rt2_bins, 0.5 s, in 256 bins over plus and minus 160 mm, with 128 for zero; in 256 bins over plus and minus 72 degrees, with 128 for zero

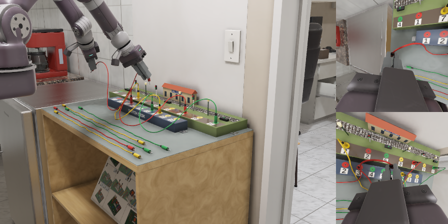R 619 6 167, 55 -16 -82, 34 -86 39, 9. L 517 283 185, 38 48 -79, -11 -83 -55, 9. Base. Camera -167 -1174 408, 58 77 -27, 80 -61 -1

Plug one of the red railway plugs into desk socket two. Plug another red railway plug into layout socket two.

0 161 180 84 168 119 104 255 151 110 132 84 98 171 255 128 128 128
